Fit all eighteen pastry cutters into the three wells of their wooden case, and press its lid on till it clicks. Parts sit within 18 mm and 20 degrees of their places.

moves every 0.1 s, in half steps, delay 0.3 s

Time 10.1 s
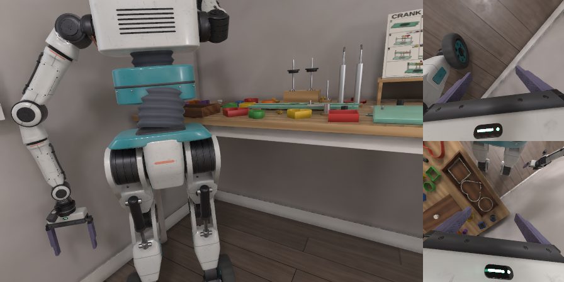C515 R426473550500600500402500480128e500417551 L351662451500600500402500480128e345519446

R537500552504512500460
R546502567504514500500
R552504578504516500460
R557504584506518500460
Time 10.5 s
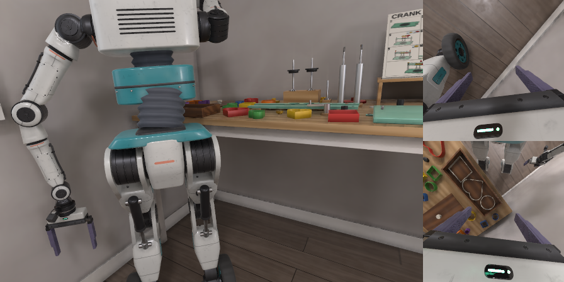C515 R429473555499600501401500484128e502417552 L351662451500600500402500480128e345519446

R560506585508520499471
R560510585508520499500e541508500
R560514585506520500500e537510500
R560516585506518500500e531514502
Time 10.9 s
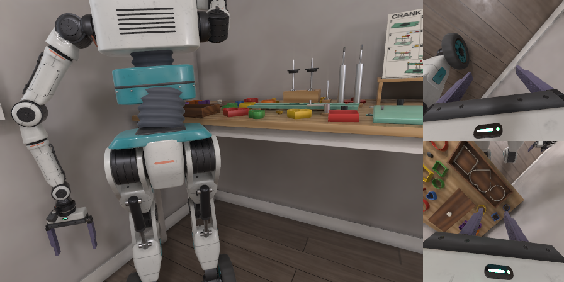C515 R441473573500600505400500497053e512420553 L351662451500600500402500480128e345519446

R559522584508518499500
R558526582508520499500
R556532581506520500500
R556540581506518498500
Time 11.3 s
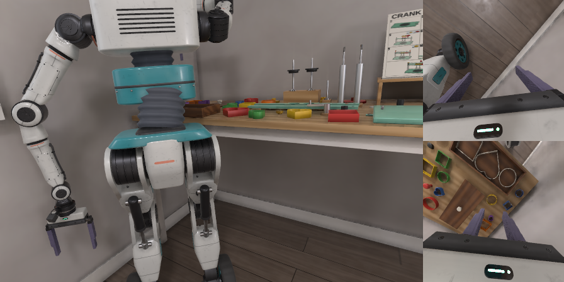C515 R454477592501600509401500512053e520423554 L351661451500600500402500480128e345519446

R554546577507516497500
R552552571507516497500
R548562567508516499500
R544572562506516500500
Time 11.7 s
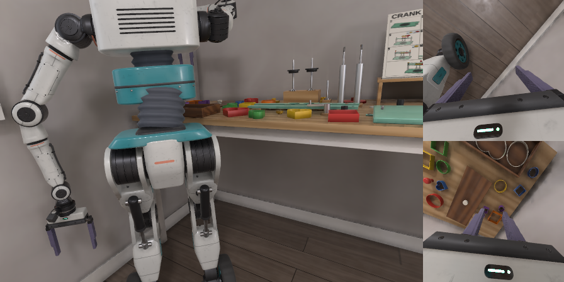C515 R467485609504599513403500526053e523428555 L351662451500600500402500480128e346519446

R538578553506514498500
R529584544506514498500
R523590534506512498500
R517592525504510498500
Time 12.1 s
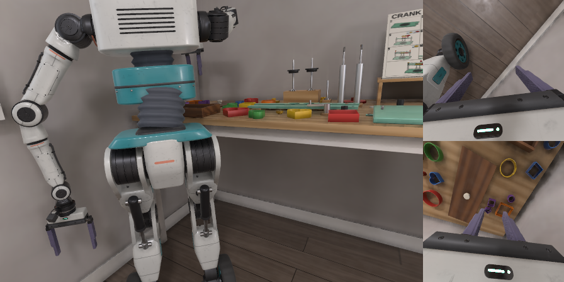C515 R477499624507598517407500538053e525435558 L351662451500600500402500480128e346519446

R511582515504508498500e494534507
R506568508504506498500e495524504
R502550504503504501500
R501534502503504501500
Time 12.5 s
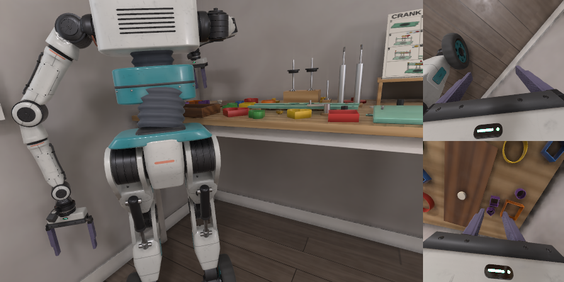C515 R482519630510598518411501545053e523445560 L351661451500600500402500480128e346519446

R501520502
R500510500
hold
hold
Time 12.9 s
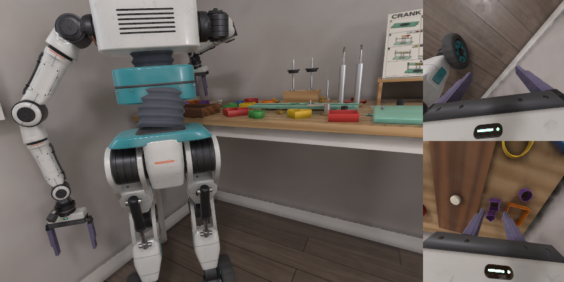C515 R482528631511597520412500548053e522450561 L351661451500600500402500480128e345519446

hold
R500508500
R498518501
R498526501
R500530500
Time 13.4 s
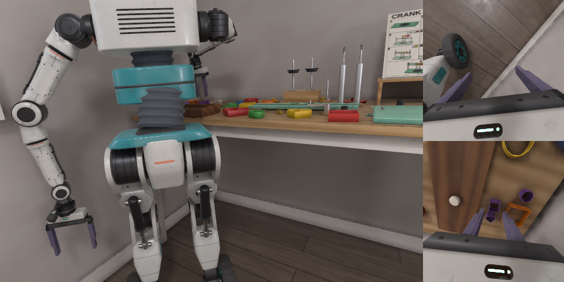C515 R482530631511597520412500548053e522450561 L351662451500600500402500480128e345519446

R499530498
R499524498500502500500
R500518500
R500512500
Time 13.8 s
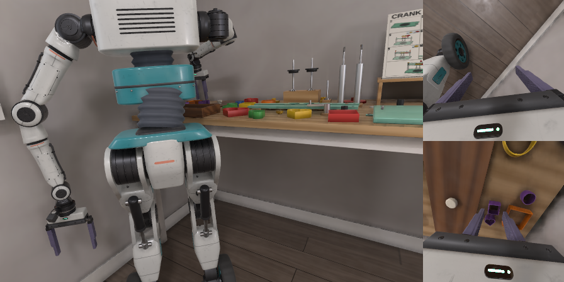C515 R482535631511597520413500548053e522453561 L351662451500600500402500480128e345519446

R500506500
hold
R500500500500500500477
hold
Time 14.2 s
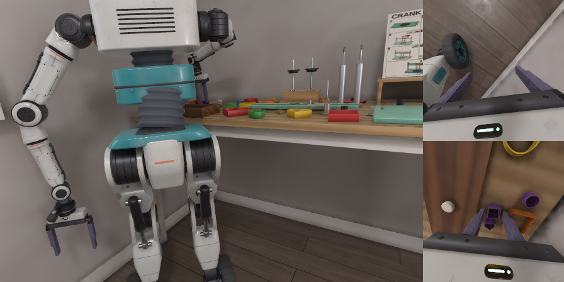C515 R482539631511597520413500549053e521455562 L351662451500600500402500480128e345519446

R500502500
hold
hold
hold
hold
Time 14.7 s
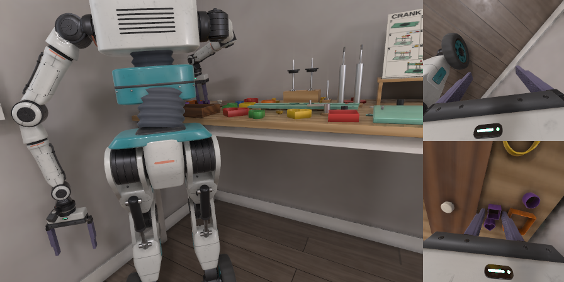C515 R482540631511597520413500549038e521455562 L351662451500600500402500480128e345519446

R500500500500500500494
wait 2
R500482500500500500505
R500462500
R502440488500508500500
R502430473500520500500
R504432448500532500500
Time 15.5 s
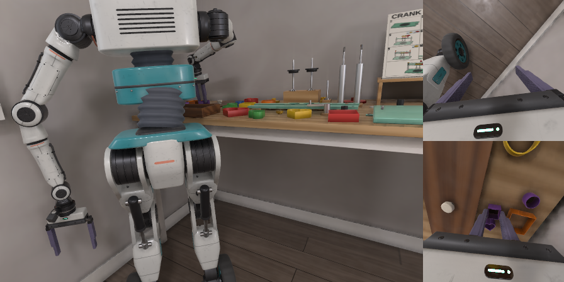C515 R482539631511597520413500549035e521455562 L351662451500600500402500480128e345519446

R504448422497538499500
R505466404497544499500
R505482398498546501500e534470483
R506494396498548501500
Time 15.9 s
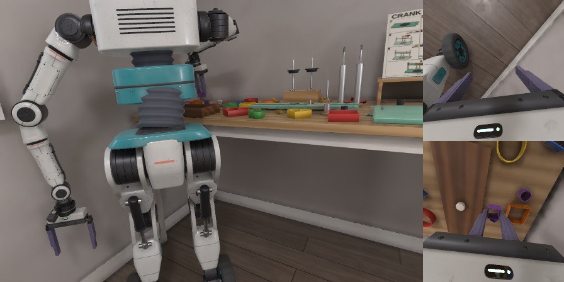C515 R482526627513597519418499558035e526446560 L351662451500600500402500480128e345519446

R505500394496548500500
R504502392496548500500
R505502394497548499500
R505500394498548501500e521488487
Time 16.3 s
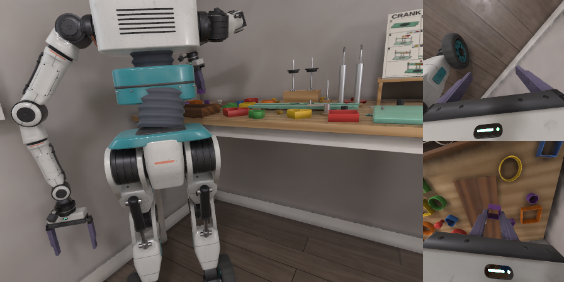C515 R484519604519597514446499584035e534440556 L351662451500600500402500480128e345519446

R502502393498548501500
R502502393498548501500
R502502393497548499500
R502502393496548500500
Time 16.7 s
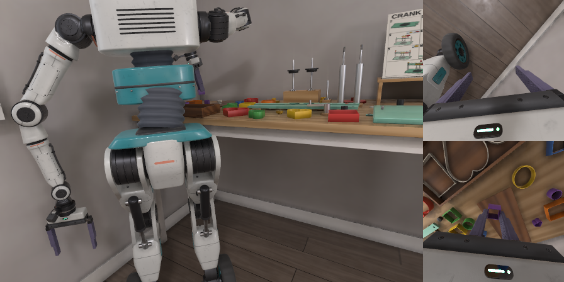C515 R485519580522597506479499598035e540438553 L351662451500600500402500480128e345519446

R500502393496548502500e511492491
R501504395498546501500
R501508400498544501500
R501514415498538501500
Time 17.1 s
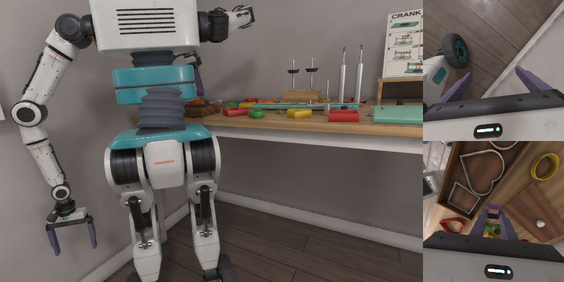C515 R486519557522597497514499599035e543437551 L351662451500600500402500480128e345519446

R500520433498532501500
R499524457497522499500
R499524477497512499500
R498516490498506501500
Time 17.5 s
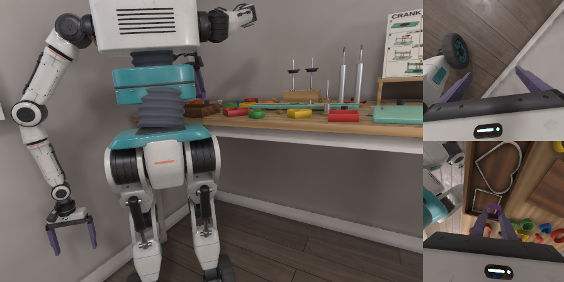C515 R486521536520598491545499589035e545436550 L351662451500600500402500480128e345519446

R501508497
hold
hold
hold
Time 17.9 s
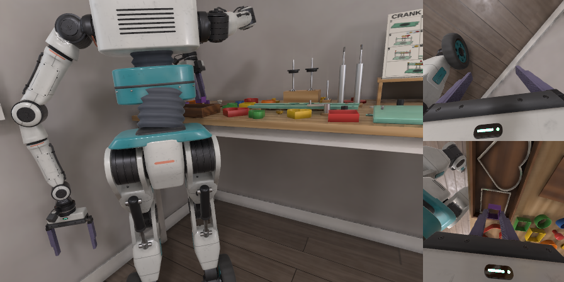C515 R486526530519597487555500583035e544438551 L351662451500600500402500480128e345519446

R497514499e493502505
R497528499503500501500e488506507
R498526501
R500518500
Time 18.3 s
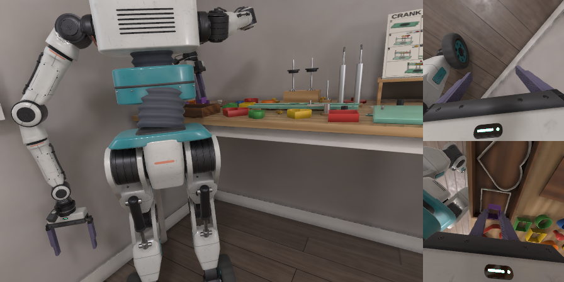C515 R486526530519597487555500583035e545439551 L351662451500600500402500480128e345519446

R500518500
R500520500
R500520500
R500520500
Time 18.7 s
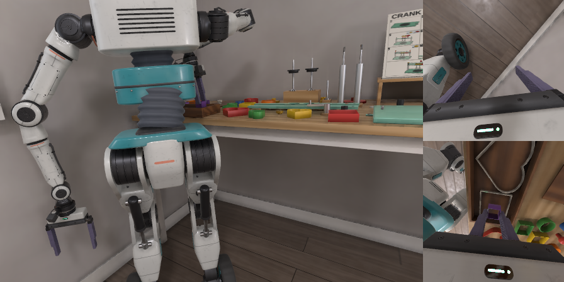C515 R486531530518598488556500583035e543440552 L351662451500600500402500480128e345519446

R500516500
R500512500
hold
hold
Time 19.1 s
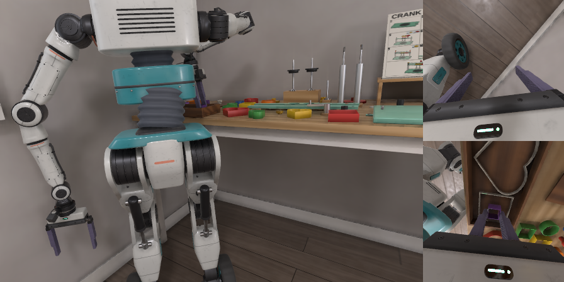C515 R486536530518598488555500583035e542443553 L351662451500600500402500480128e345519446

hold
R500500500500500500510
R500500500500500500508
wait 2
R500490500
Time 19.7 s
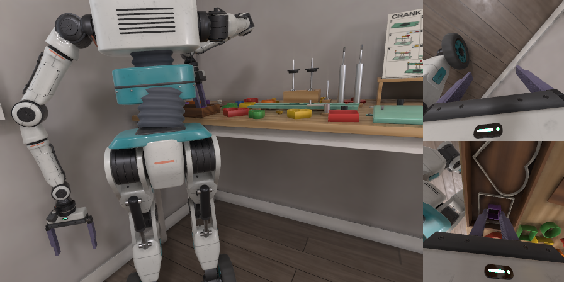C515 R486537529518598488555500583035e542444554 L351662451500600500402500480128e345519446

R500472500
R499456513501502502507
R500444537503506503500
R501450565504510505500
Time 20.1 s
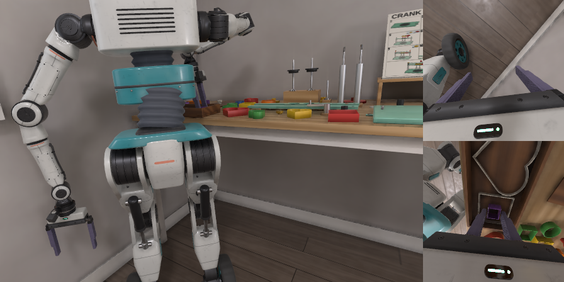C515 R486536529518598488555500583043e542444553 L351662451500600500402500480128e345519446

R501468589506512508500e535490474
R501486604507514510500e525498481
R503496610508514508500e518506490
R503502610509514507500e507506497
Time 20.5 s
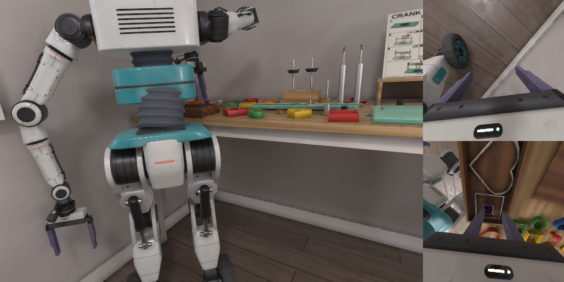C515 R486527535516598489558499581050e548439549 L351662451500600500402500480128e345519446

R501502610510514509500
R501500610510514509500
R503500610510514509500
R501502610512514508500
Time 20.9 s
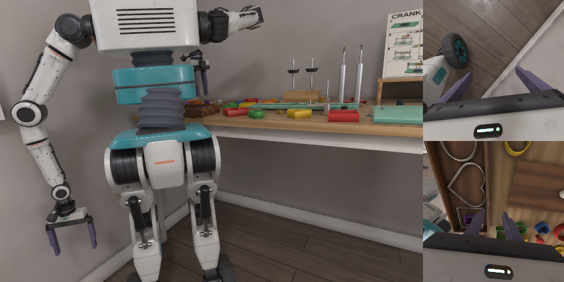C515 R486524558508599492566500575050e552439546 L351661451500600500402500480128e345519446

R501502610512516508500
R501500610512516508500e477504516
R501500610512514508500e471502519
R501502610511514506500
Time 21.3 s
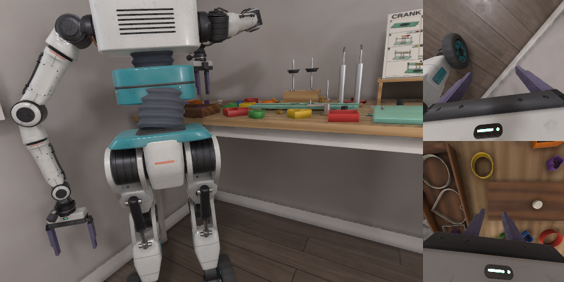C515 R487524585500600499575500566050e550442548 L351661451500600500402500480128e345519446

R501502610513514505500
R501502610514514507500
R500502608514514507500
R499508600511514506500
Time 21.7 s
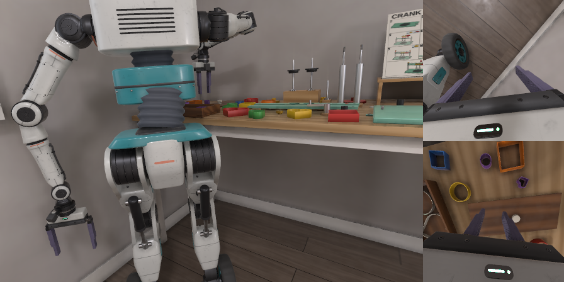C515 R487524609495600507582500557050e543444553 L351661450500600500402500480128e345519446

R499514585510512504500
R501520563510508502500
R499524538507506501500
R495522519
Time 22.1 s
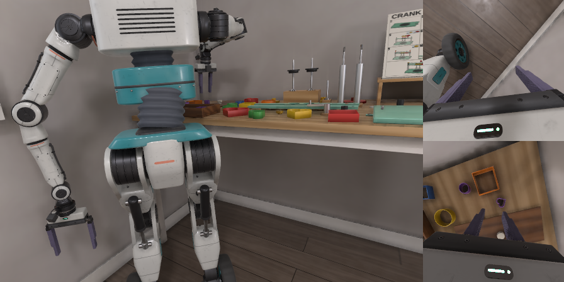C515 R488524632491598515588501548050e532448558 L351662451500600500402500480128e345519446

R497514508
R499506503
hold
hold
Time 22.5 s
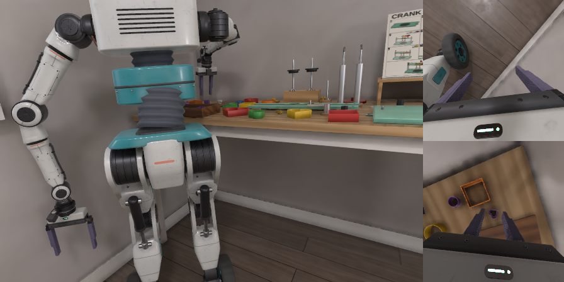C515 R488529642490598519590500543050e525453561 L351662451500600500402500480128e345519446

hold
R500510500
R499520498503502501500
R499526498
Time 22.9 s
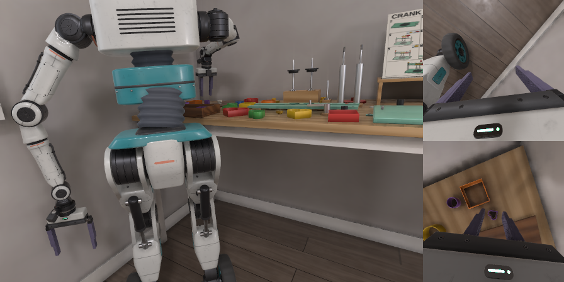C515 R488530642491598520590500544050e525454561 L351662451500600500402500480128e345519446

R500528500500502500500
R500528500
R498526501
R501518502
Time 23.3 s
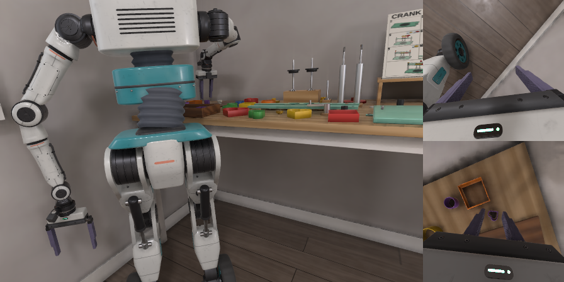C515 R488534642490597521590500543050e526455561 L351661451500600500402500480128e345519446

R500512500
hold
hold
hold
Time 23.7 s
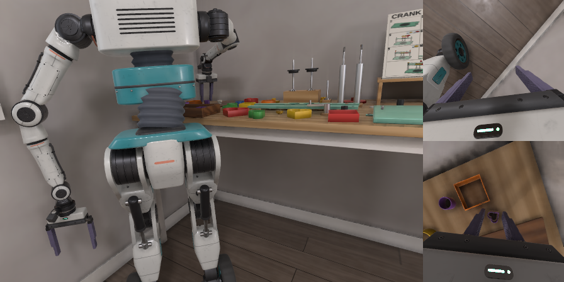C515 R488539642491597521591500542050e524458561 L351662451500600500402500480128e345519446

R501500502500500500477
hold
R499502498
hold
hold
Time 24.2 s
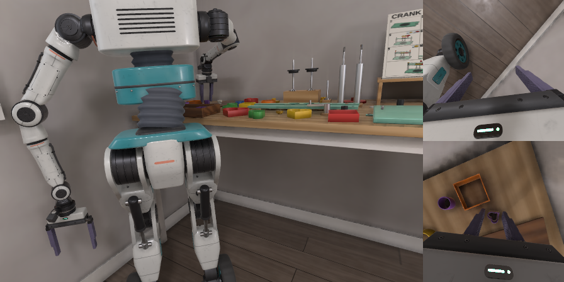C515 R488539642491597521591500542050e524458561 L351662451500600500402500480128e345519446

hold
R501500502500500500493
R501500502500500500504
hold
hold
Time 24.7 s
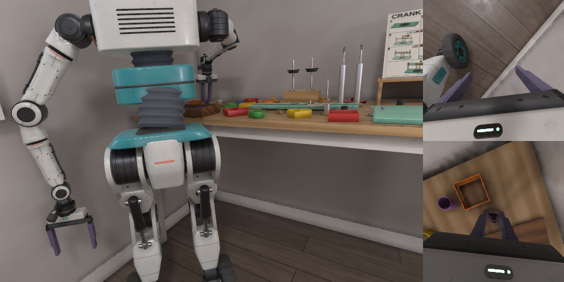C515 R488539642491597521591500542032e524458561 L351662451500600500402500480128e345519446

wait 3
R500482500500500500505
R499462498500496500500
R496438486500482500500
R490426472500464500500
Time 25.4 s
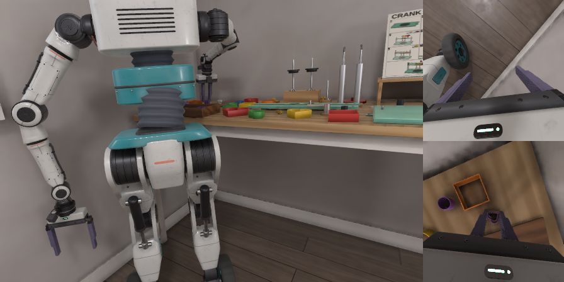C515 R488539642491597521591500542032e524458561 L351662451500600500402500480128e345519446

R483434451498448501500
R477452431498438501500e547470482
R474470424498434501500e544480481
R475484420497434499500e538490482
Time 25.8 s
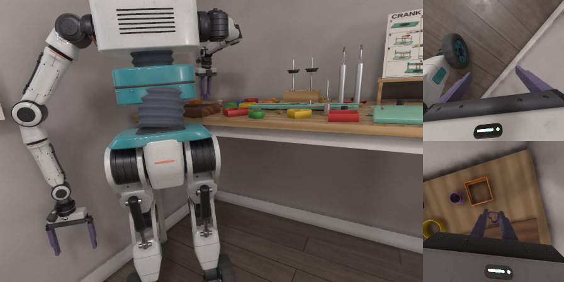C515 R487527639488597520584499555032e529452559 L351662451500600500402500480128e345519446

R474494418497434499500e532496484
R474498418498434501500
R475498420498434501500
R476502419497434499500
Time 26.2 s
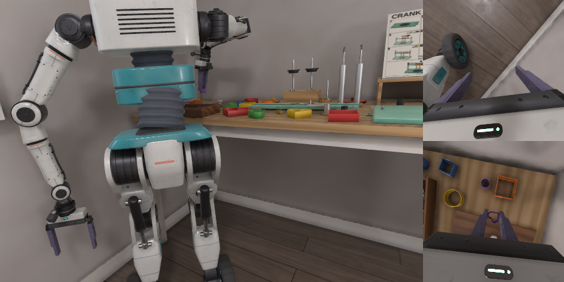C515 R482520625481597513554499584032e540447555 L351662451500600500402500480128e345519446

R476502419497434499500
R477500421498436501500
R477500421498436501500
R479502420497434499500e496496502
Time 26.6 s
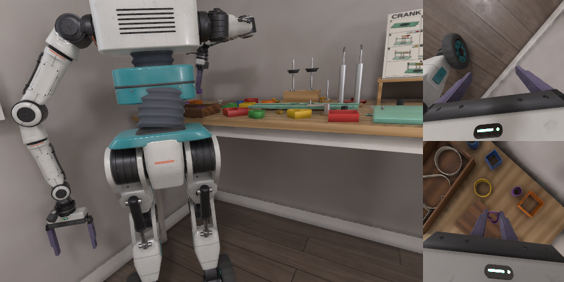C515 R476519605478597501500499600032e545448552 L351662451500600500402500480128e345519446

R479502420497434499500
R477500421498434501500
R479500420498436501500
R480500422500436500500
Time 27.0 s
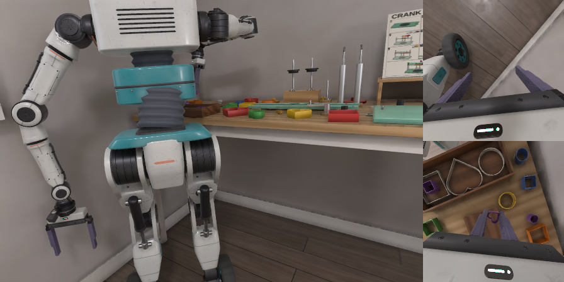C515 R471519588480598490452499588032e546448552 L351661451500600500402500480128e345519446

R480500422500434500500
R481502423497434499500e473496514
R481504425497436499500e471496514
R482506427500440500500e465498515
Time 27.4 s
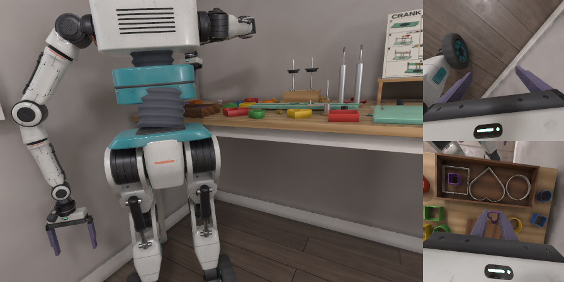C515 R467519572487598482419500559032e544448553 L351662451500600500402500480128e345519446

R484512437500448500500e469502513
R487518449498456501500e471506512
R492522466498468501500
R495524483500480500500
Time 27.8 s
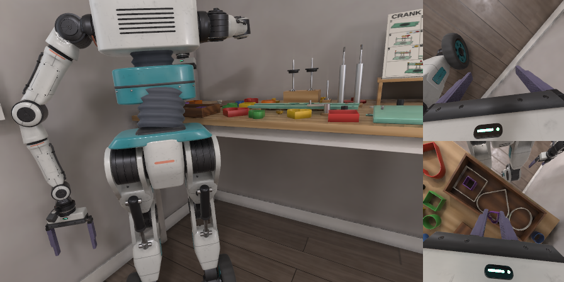C515 R463520553498598478400500507032e538448556 L351662451500600500402500480128e345519446

R499518492500490500500
R498510496
hold
hold
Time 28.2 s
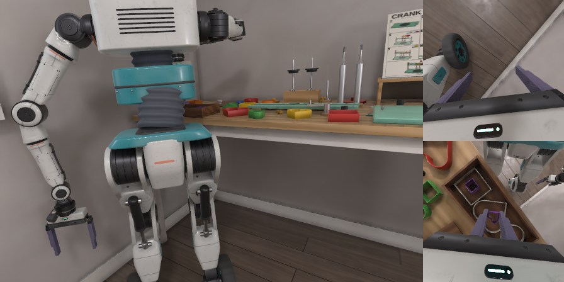C515 R461525545504597478402500482032e533449558 L351662451500600500402500480128e346519446

hold
R501512502
R501524502498498501500
R500524500
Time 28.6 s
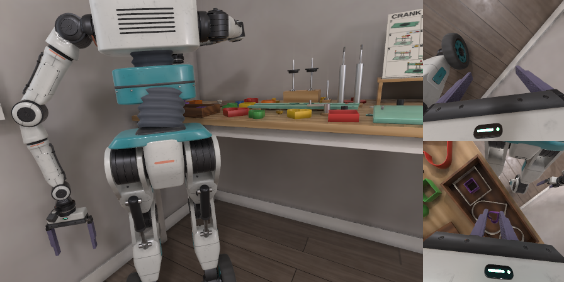C515 R461526545504597478402500480032e532450558 L351662451500600500402500480128e346519446

R500518500
R500518500
R500520500
R500520500
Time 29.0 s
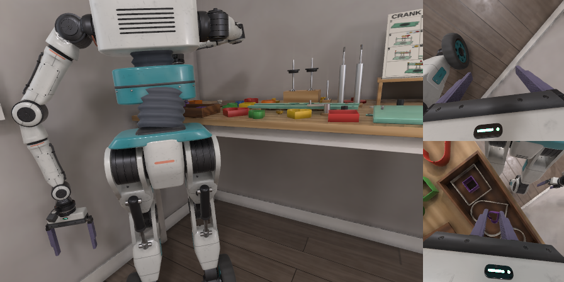C515 R461530545504597477402499479032e532452559 L351662451500600500402500480128e346519446

R501520502
R500516500
R500512500
hold
